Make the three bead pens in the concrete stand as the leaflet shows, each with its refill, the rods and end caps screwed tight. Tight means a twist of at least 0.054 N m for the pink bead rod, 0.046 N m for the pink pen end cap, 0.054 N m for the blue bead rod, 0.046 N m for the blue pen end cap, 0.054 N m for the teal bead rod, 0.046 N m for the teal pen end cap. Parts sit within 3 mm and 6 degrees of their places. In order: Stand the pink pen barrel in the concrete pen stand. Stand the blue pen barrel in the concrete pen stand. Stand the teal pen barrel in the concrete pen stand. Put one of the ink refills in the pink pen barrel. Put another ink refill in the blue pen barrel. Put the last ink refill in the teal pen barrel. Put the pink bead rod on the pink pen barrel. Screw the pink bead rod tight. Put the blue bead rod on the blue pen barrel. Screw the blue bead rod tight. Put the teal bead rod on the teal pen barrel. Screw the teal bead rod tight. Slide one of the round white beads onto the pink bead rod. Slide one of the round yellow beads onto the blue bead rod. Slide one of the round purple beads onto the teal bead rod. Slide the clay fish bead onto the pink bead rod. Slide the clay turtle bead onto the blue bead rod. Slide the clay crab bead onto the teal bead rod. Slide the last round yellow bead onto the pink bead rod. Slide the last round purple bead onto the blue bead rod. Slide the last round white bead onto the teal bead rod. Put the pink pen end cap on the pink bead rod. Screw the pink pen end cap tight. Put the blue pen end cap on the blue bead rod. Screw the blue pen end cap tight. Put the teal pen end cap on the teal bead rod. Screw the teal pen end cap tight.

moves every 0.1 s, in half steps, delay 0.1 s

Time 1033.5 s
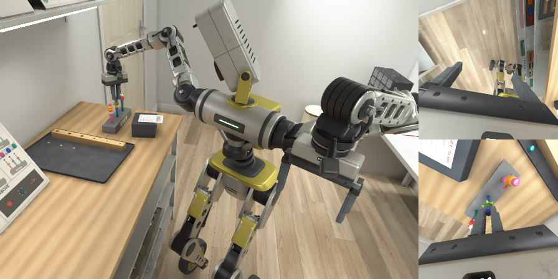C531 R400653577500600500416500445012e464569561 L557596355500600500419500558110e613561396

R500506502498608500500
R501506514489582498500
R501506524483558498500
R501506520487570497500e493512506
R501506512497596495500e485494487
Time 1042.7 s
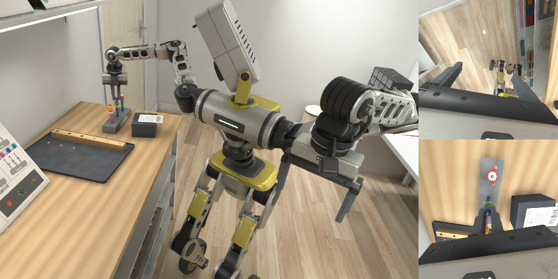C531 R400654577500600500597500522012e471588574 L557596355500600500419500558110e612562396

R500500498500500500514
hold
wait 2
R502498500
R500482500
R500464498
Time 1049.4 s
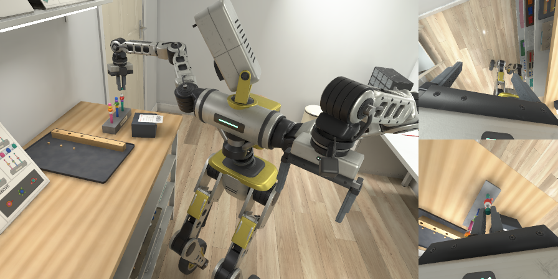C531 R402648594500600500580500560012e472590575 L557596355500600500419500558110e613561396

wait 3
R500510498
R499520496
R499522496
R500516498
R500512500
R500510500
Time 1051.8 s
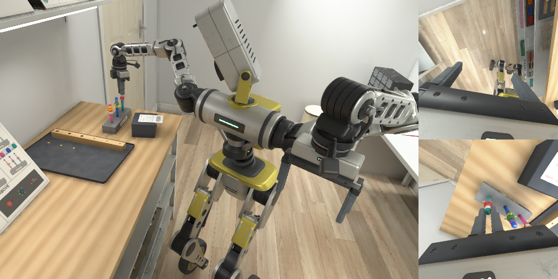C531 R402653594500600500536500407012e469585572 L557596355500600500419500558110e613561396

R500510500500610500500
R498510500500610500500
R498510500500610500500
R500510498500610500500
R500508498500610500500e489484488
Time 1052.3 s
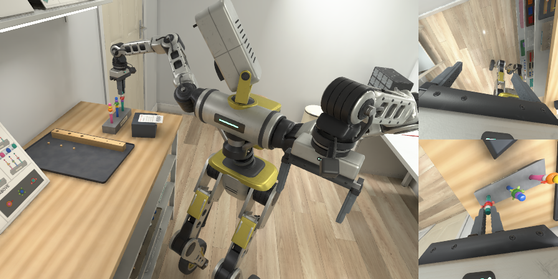C531 R402653594500600500449500414012e466579568 L557596355500600500419500558110e613561396

R500508500500610500500
R498508500500610500500
R500508500500610500500
R500508498500610500500
R500508498500610500500
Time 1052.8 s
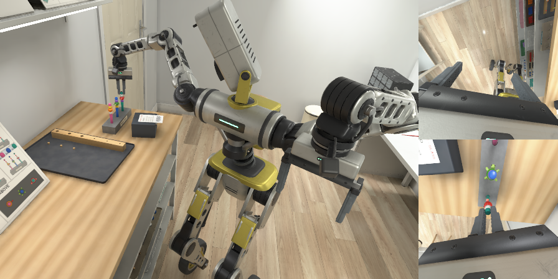C531 R402653594500600501400500496012e462573564 L557596355500600500419500558110e613561396

R500508498498608500500
R500508500498608500500e479490482
R500508500500610500500e479490480
R498508498500610498500e476490477
R498508498500610500500
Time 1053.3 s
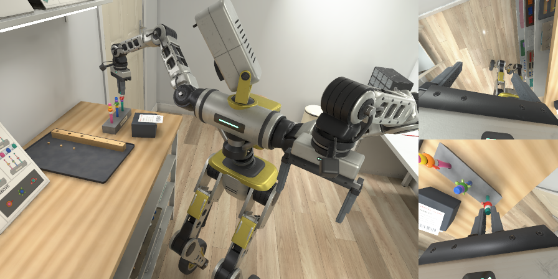C531 R402653594500600500442499582012e457569558 L557596355500600500419500558110e613561396

R498508500500602500500
R500508500500566500500
hold
hold
hold
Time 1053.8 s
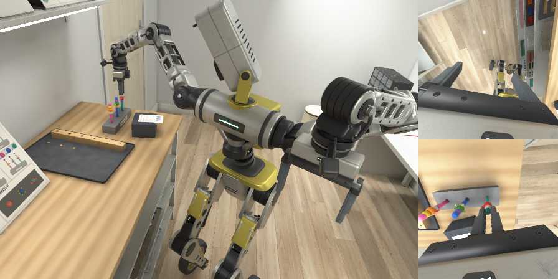C531 R402653594500600501497499600012e453568554 L557596355500600500419500558110e613561396

R500504498500484500511
R500500498500464500500
R500500500500432500500
R500500500500404500500
R500500500500392500500
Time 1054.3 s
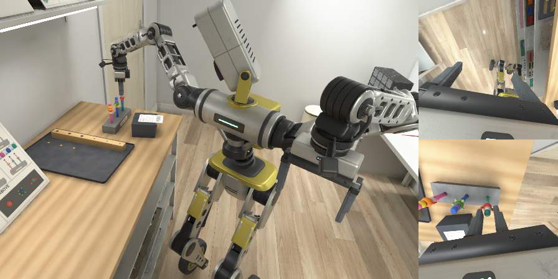C531 R402653594500600500462500593023e456569557 L557596355500600500419500558110e613561396

R498500500500390500500e525520529
R500500500500388498500
R500500500500388500500
R500500500500390500500
R500500500500390500500
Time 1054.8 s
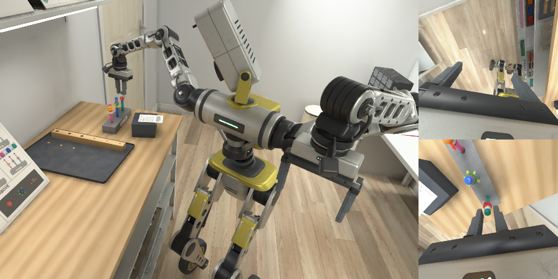C531 R402653594500600500400500506023e462574564 L557596355500600500419500558110e612562396

R500500500500390500500
R500500500500388500500
R500500500500388500500e517524521
R500500500500390500500
R500500500500390500500
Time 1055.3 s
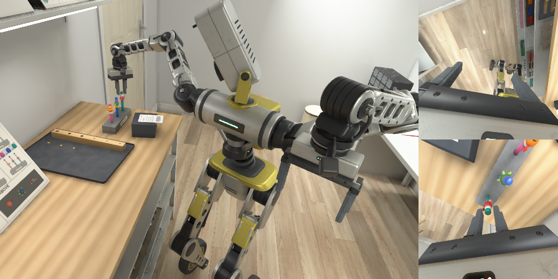C531 R402653594500600500435500424023e466579569 L557596355500600500419500558110e612561396

R500500500500388500500
R500502500500388500500
R500500500500390500500
R500500500500390500500
R500500500500390500500e509524512
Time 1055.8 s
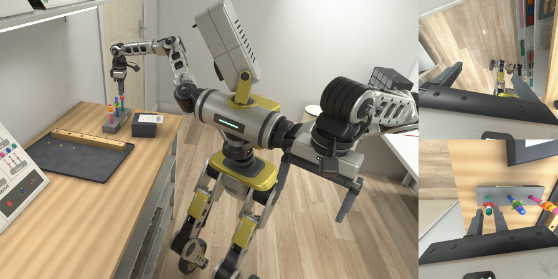C531 R402653594500600500530500405023e469584572 L557596355500600500419500558110e612561396

R500500500500388500500
R500500500500388500500
R500500500500390500500
R500502500500390500500
R500502500500388500500
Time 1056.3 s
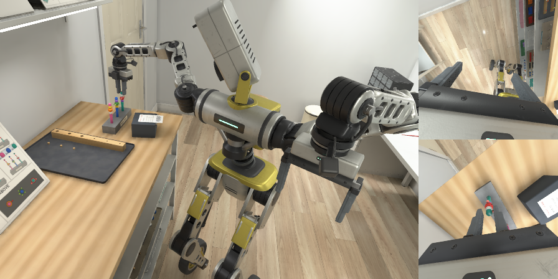C531 R402653594500600500597500475023e471590574 L557596355500600500419500558110e612562396

R500500500500388500500
R500500500500388500500e502522508
R500500500500388498500
R500500500500390500500
R500500500500398500500
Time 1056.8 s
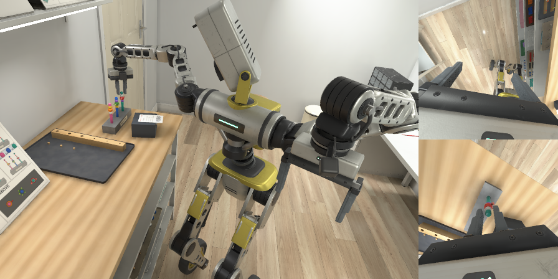C531 R402653594500600500571500570023e471594576 L557596355500600500419500558110e612561396

R500500500502434500500
R498500498502474500500
R500500498500496500500
R500500500
hold
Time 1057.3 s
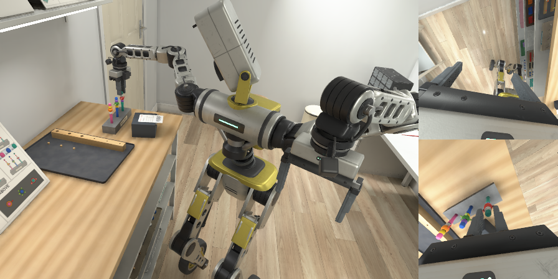C531 R402653594500600500538500592023e471595576 L557596355500600500419500558110e612561396

R500500500500500500486
hold
hold
hold
R500500500500504500500
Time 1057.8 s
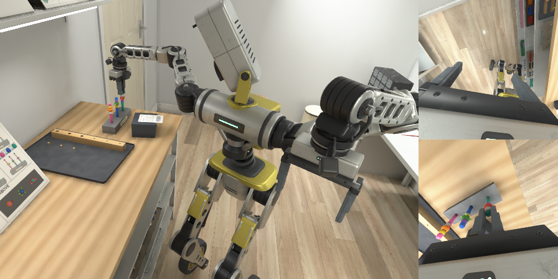C531 R402653594500600500538500592012e471595576 L557596355500600500419500558110e612561396

R500504500500516500500
R500508500500536500500
R500508500500568500500
R500508500500596500500e496494499
R500508500500608500500e498494498
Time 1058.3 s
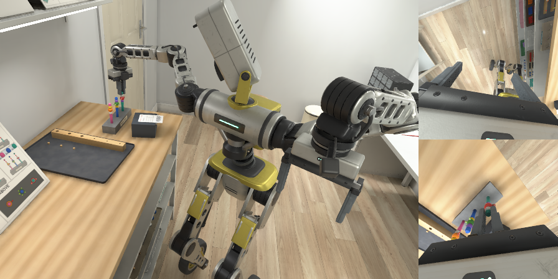C531 R402653594500600500576500565012e471593575 L557596355500600500419500558110e612561396

R500508500500612500500e495490497
R500508500500612500500e497490497
R498508500500612500500
R498508500498612500500
R500508500498612500500
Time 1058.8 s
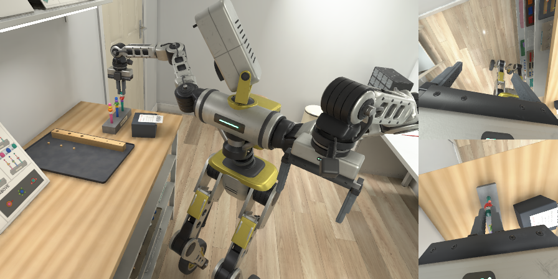C531 R402653594500600500595500470012e470590574 L557596355500600500419500558110e613561396

R500508500500612500500
R500508500500612500500
R500508500500612500500
R500506500500612500500
R500506500500612500500e492484492
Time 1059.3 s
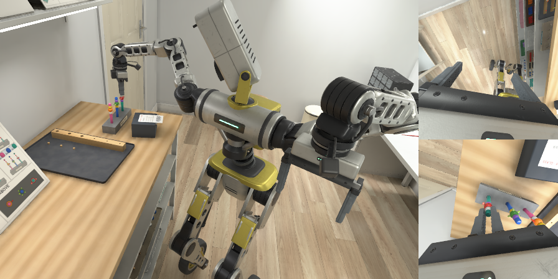C531 R402654594500600500524500403012e469584572 L557596355500600500419500558110e612561396

R498506500500612500500
R498506500500612500500
R498506500500614500500
R500506500500614500500
R500506500500612500500e489482486
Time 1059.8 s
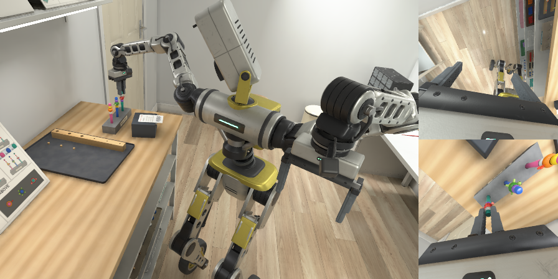C531 R402654594500600500429500429012e466579568 L557596355500600500419500558110e612561396

R500506500500612500500
R500506500500612500500
R500506498500612500500
R500506498500612500500
R500506500500612500500e481486482
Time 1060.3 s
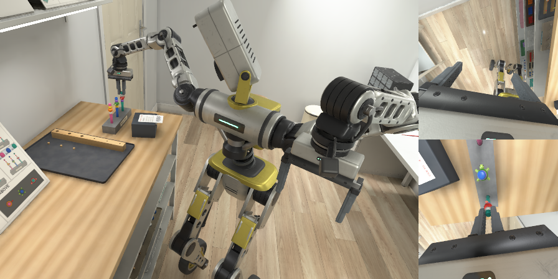C531 R402654594500600500403500523012e462573563 L557596355500600500419500558110e613561396

R498506500498612500500
R498506500498612500500
R500506500500612500500
R500506500500612500500
R500506498500606500500
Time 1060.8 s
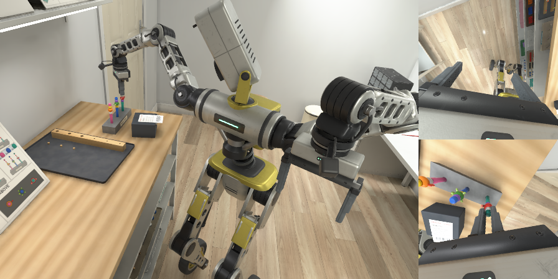C531 R402654594500600500468500595012e456569557 L557596355500600500419500558110e613561396

R498506498500568500500
hold
hold
hold
R500502500500484500510
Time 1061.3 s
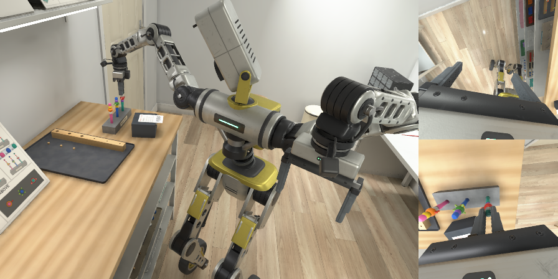C531 R402654594500600500498500600012e453568554 L557596355500600500419500558110e612561396

R500498500500464500500e516504515
R500498500500432500500
R500498500500404500500
R500500500500390500500
R500500500500390500500
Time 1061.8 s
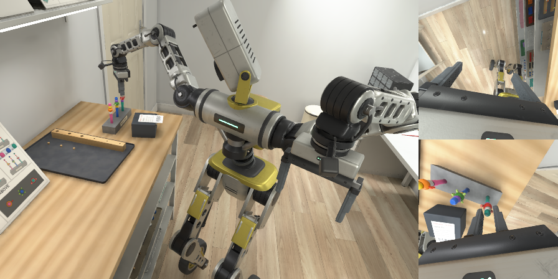C531 R402654594500600500429500570022e458570559 L557596355500600500419500558110e612561396

R500500500500390500500
R500500500500388500500
R500500500500388500500e522522526
R500500500500390500500
R500500500500390500500
